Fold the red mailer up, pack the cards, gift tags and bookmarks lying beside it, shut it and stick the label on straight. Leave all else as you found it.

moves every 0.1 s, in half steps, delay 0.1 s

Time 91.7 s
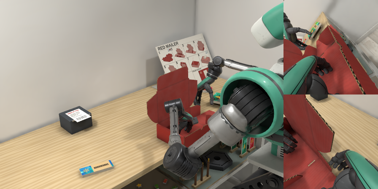C525 R571694618510584447412532535060t515510625i521585625m504584625r487585622l472587610e655649587 L540706574486598517432503427058t514490624i520418625m504416625r488415621l473417611e524668467

hold
R497502500
hold
R505500491502504501500i501499500
R515498473504506501500
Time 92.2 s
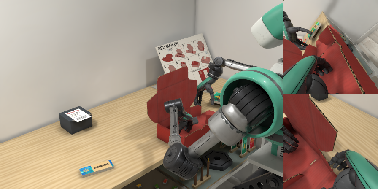C525 R571694617510584447412532535060t515510625i521585625m504584625r487585622l472587610e656649587 L540706574486598517432503427058t513490624i520418625m504416625r488415621l473417611e524668467

R519498456508508499500
R509498448511512499500i500498500e559500489
R498500446511514499500
R489500447511516499500
R481502448511518499500i500498500
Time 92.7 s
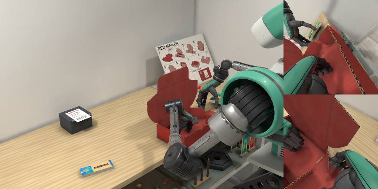C525 R574694607505588454416529545060t515510625i521585625m504584625r487585622l472587610e669650585 L540706574486598517432503427058t514490624i520418625m504416625r488415621l473417611e525667467

R473500451511520499500
R466502456516520500500
R458504463521518499500
R453506472524518502500
R451508478526520503500
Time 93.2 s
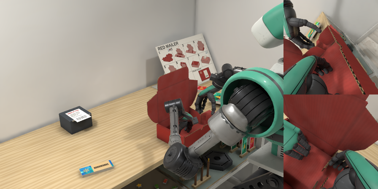C525 R567694595498594466425521563059t515509625i521583625m504584625r487585622l472587610e670653583 L540706574486598517432503427058t513490624i520418625m504416625r488415621l473417611e525667467

R453510485527520505500i501501500
R454512490529518506500
R471502497i501502500
R503486503496496499500
R528468510478486495500i500501500
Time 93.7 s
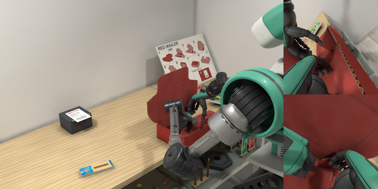C525 R557696591491599488435503576059t515509624i522583625m504583625r487585622l472587610e662659580 L540706574486598517432503427058t513490624i520418625m504416625r488415621l473417611e525668467

R535458514472482493500m500501500
R533448514471480494500i499501500
R530442514471480497500
R531448516476482506500
R533470514485484518500
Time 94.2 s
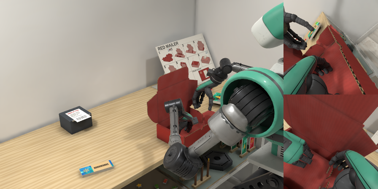C525 R565684593498594467426521564060t515510625i521584625m504584625r487585622l472587610e667652584 L540706574486598517432503427058t513490624i520418625m504416625r488415621l473417611e525667467

R537488515491486529500
R540496515494488532500e585478479
R547498515496488533500
R551502517498488534500
R558506517500488534500
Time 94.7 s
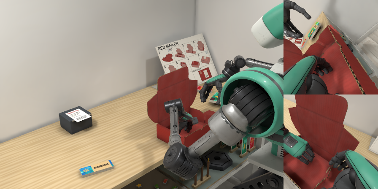C525 R574679596481589458415506552060t515510625i521584625m504584625r487585622l472587610e685646581 L540706574486598517432503427058t513490624i520418625m504416625r488415621l473417611e525667467

R568512518503490534500
R573522516507490532500
R571534515510492529500
R569544511512496526500
R570554509514500527500
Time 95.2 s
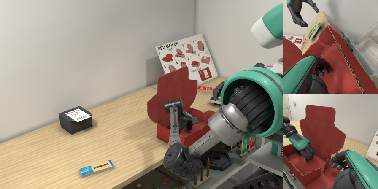C525 R591682600459582459413478544060t515510625i521584625m504584625r487585622l472587610e704637570 L540706574486598517432503427058t513490624i520418625m504416625r488415621l473417611e525667467

R572564508515502528500e514586395
R560568509517504530500
R544568510518506528500
R521562512515510528500
R503556515515512528500
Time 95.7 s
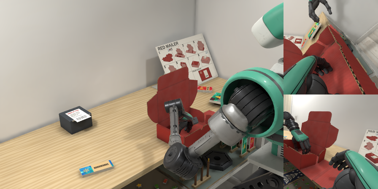C525 R607697603437573473424450541060t515510625i521584625m504584625r487585622l472587610e706657546 L540706574486598517432503427058t513490624i520418625m504416625r488415621l473417611e525667467

R492548516514512530500
R487540515511512527500
R490524510507508516500
hold
hold
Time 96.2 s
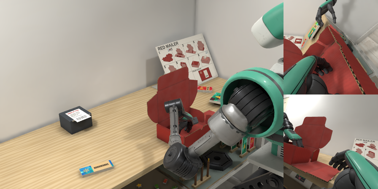C525 R605707607420558488443429541060t515510625i521584625m504584625r487585622l472587610e692673535 L540706574486598517432503427058t513490624i520418625m504416625r488415621l473417611e525667467

hold
hold
R479498513
R460492524498500499500e487502528
R462470523493506499500e501496521
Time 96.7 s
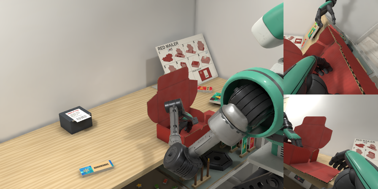C525 R603707608420558488443429541060t515510625i521584625m504584625r487585622l472587610e692673536 L540706574486598517432503427058t513490624i520418625m504416625r488415621l473417611e525667467

R479452516487512500500t500497500i500503500m500503500r500503500l500503499e519488505
R488446511483516499500t500496500r500504500l500502500e530482499
R487448510477518499500t500496500m500503500e533476504
R482452509473520498500l500501500
R478458508468520497500t501497500i500503500m500503500r500503500l500503499
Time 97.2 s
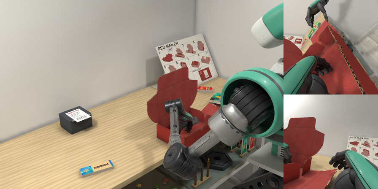C525 R598695612419557489448438558068t514504624i521587625m504587625r487588622l472589609e696670539 L540706574486598517432503427058t513490624i520418625m504416625r488415621l473417611e524668467

R471468507464516496500t501497500i500504500m500503500l500504499
R465476508463512498500m500503500
R461480507460508498500
R458484507460506498500t502498500i500503500m500504500r500504500l500504498
R454490509460502498500t503498500
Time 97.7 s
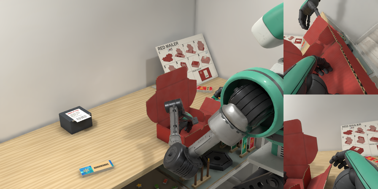C525 R590687613419555479454462580077t513499624i521591625m504591625r487591622l473591608e704657552 L540706574486598517432503427058t513490624i520418625m504416625r488415621l473417611e525668467

R450496510460496501500
R449500512460494501500t503500500
R447502511462492499500t503498500i500503500m500503500r500503500l499506498
R447506511464488496500
R444508508466482498500t503499501
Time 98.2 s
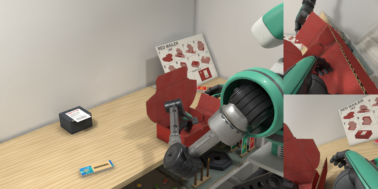C525 R577686614421544457449492586084t515496624i521595625m504595625r487596622l473594607e698647570 L540706574486598517432503427058t513490624i520418625m504416625r488415621l473417611e524668467

R442510507466480498500e434516539
R442512504467478496500t502502501
R447510498472476493500
R452510489476472491500t501503500
R456508484479470491500
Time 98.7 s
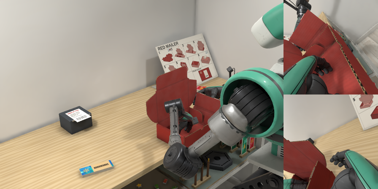C525 R564688612435531431432517572087t516495624i521596625m504597625r487597622l472596606e680652580 L540706574486598517432503427058t513490624i520418625m504416625r488415621l473417611e524668467

R457510483481470492500t500503500
R463508479485474493500t500503501
R468506479489480494500
R474506478493484496500
R474510478493484496500
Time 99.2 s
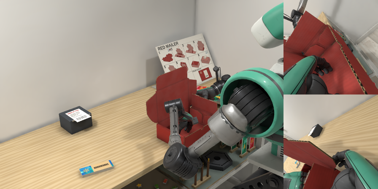C525 R556689606455523414419531550085t516497625i521596625m504597625r487597622l472596606e662654584 L540706574486598517432503427058t513490624i520418625m504416625r488415621l473417611e524668467

R477516478494484501500t499502500
R481520479497486503500
R487526484502490507500t498502500
R490528490504496508500t496502500 L496516499
R494530492505498509500t493503500 L496498499
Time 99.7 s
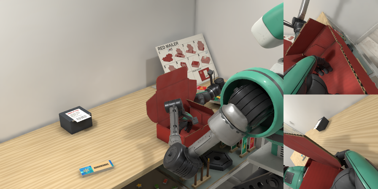C525 R552693601466520408413530539086t521496624i521596625m504597625r487597622l472596606e652655583 L540706574486598517432503427058t513490624i520418625m504416625r488415621l473417611e524668467

R495530493506500508500t491504500 L496476499
R497524495t488504500 L497454500
Rt486505500 L503440500t500501500i501499500l499496499
Rt484506500 L514428499498500493500t500501500
Rt484505500 L526416500496500486500
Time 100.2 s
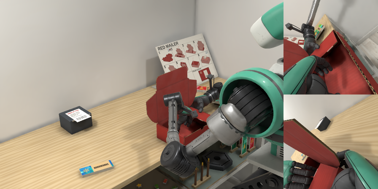C525 R551696600465520408412526539085t521496624i521596625m504597625r487597622l472596606e649657582 L540697573487598517432504427059t515490624i521416625m504416625r488415621l473416611e523666467

Rt485505499 L533412501492500485500
Rt486504499 L540416502490500487500l499497499
L550422505489500488500
Rt487504499 L563432505488502490500
Rt487504500 L578450510487502497500l500498499
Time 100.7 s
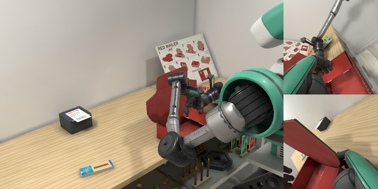C525 R551696600465520408412526539085t516497624i521596625m504597625r487597622l472596606e650657582 L551676573499600509432506427059t515490624i521416625m504416625r488415621l473415610e521662475

L584472515487504503500
Rt487505500 L579508527488504511500
Rt487505499 L565540538490506518500
L547566544493506521500
L530572543496506520500
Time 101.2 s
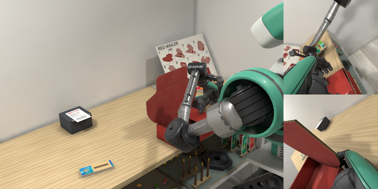C525 R551696600465520408412526539085t516497625i521596625m504597625r487597622l472596606e650657582 L570676579491600499429493429060t515490624i521416625m504416625r488415621l474416611e527658490

L514550527499504514500
Rt486505499 L504520511
hold
hold
hold
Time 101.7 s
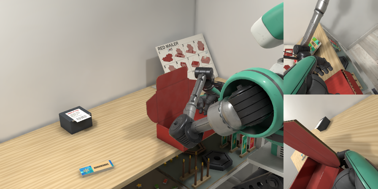C525 R551696600465520408412526539085t515497624i521596625m504597625r487597622l472596606e650657582 L572684583482598498429486431060t515490624i521416625m504416625r488415621l474416611e532657496

hold
L499502502
L497502503
hold
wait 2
L502520501
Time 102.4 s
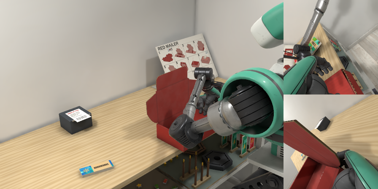C525 R551696600465520408412526539085t515497624i521596625m504597625r487597622l472596606e650657582 L572684584483598498429486431060t515490624i521416625m504416625r488415621l474416611e532657496

L502538501t500498500i500503501m500502501r500503500l499496499
L499544502501500498500t500496500m500501500l499500499
R503508503 L499538502504500495500t501488499i499507500m500503500r500507500l499504499
R503504503t486505499 L499538502505500494500t500496500i500504500m500504500r500504500l499498499
R503500503 L500536500505500494500t500496500i500505500m500505500r500505500
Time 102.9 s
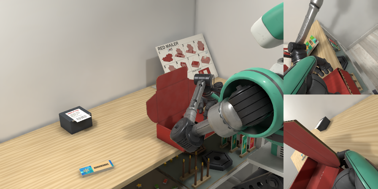C525 R551696600465520408412526539085t515497624i521596625m504597625r487597622l472596606e650657582 L572692584484599499429488431053t515486624i521419626m504417625r488418621l473418611e532660493

R503498505 L500534500505500497500t500497500i500505500m500505500r500505500l500499499
R503496505 L502532501505500497500t500501500i500506500m500505500
R502494507t492502499 L502530504505500494500i500506500m500505500r500505500
R502494507t494501499 L502530504505500494500i500500499m500505500r500501500l500503500
R502496507t497500499 L502528501505500494500m500505500r500499500l499503500
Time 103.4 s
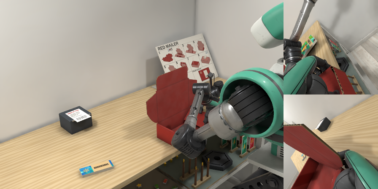C525 R551694600465521409412526540082t508499624i521596625m504597625r487597622l472596606e651657582 L573700584488599504428494431043t514484624i521427626m504425625r488426621l473418610e533664489

R502498504t499500499 L502524501504500495500i500498500m500505500l500503500
Rt501499500 L502518501503500497500t501491500i500505500m500501500r500501500l500506500
Rt502498500 L503514503503500497500t501491499r500501500l500510500
R502500501t503498500 L503510503t501490499i500506499m500501499l500509500
Rt504498500 L505506504t501492499i500505499m500503499r500501500l500508500
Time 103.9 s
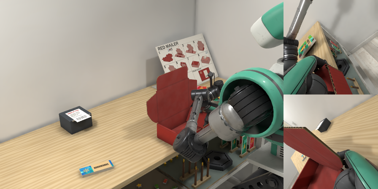C525 R551694601465521409412525540083t508499624i521596625m504597625r487597622l472596606e651657582 L573705585492599507428499431037t514481624i521430625m504429625r488426621l473426610e534666487

Rt505498501 L507502504t501493499i500505499m500503499
Rt505499501 L507502504t501492499i500505500m500503500
L505502504t501491499i500505500m500503500r500501500
Lt501490498i500506499m500503500l500502499
L502500501t500489498i499507498m500504499r500501500
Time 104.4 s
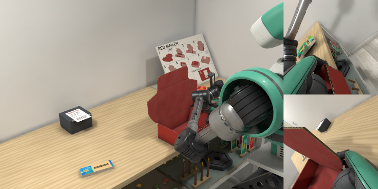C525 R551694601465521409412525540085t515497625i521596625m504597625r487597622l472596606e651657582 L574706586492599507428500431027t515475624i521434625m504433625r488427621l473433610e535666488

L502500501t500488497i499508498m500505499r500501500
Lt501487497i499509498r500502500
Lt501485497i500509498
Lt501484496i500510498m500505499r500502500
Lt501482495i500511497r500502500
Lt501481495i500512497m500506499
Lt501479494i499513496m500507498r500502500
hold
